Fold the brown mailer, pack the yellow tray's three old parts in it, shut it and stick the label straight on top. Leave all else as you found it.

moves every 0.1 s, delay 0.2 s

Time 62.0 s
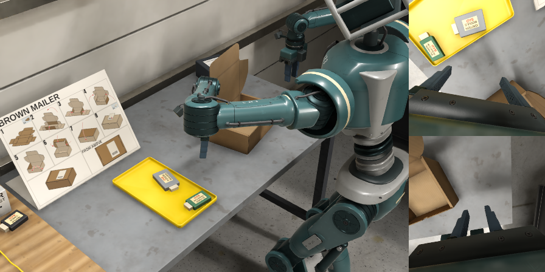C536 R579746675499600500565500576036e651689700 L493755582491600502486497599110e499679509

L466502484500482497500
L466501485500482497500
L467501486500483497500
L474501489500487498500e500498501
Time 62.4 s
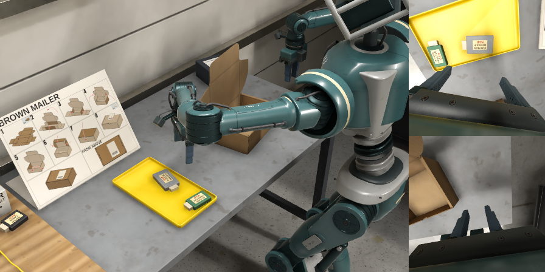C536 R579746675500600500565500576036e651689700 L478756576497600501460498592110e500681505

L482501492500491498500
L491500496500495499500
hold
L500501500
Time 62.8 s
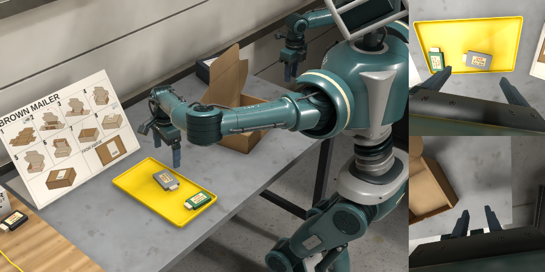C536 R579746675500600500565500576036e650689700 L468756571501600500444500583110e500680506

hold
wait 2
R501500500 L501499500
L501499499
R501499500
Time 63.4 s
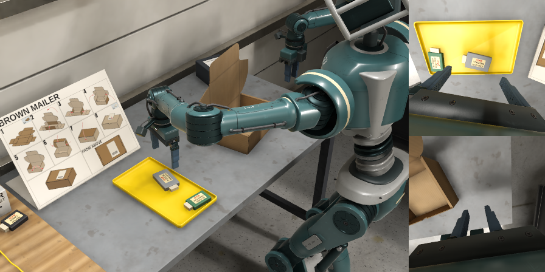C536 R579746675500600500565500576036e651689700 L468756571500600500444500583110e500680506

hold
R500500500
hold
L500512500
L500532500
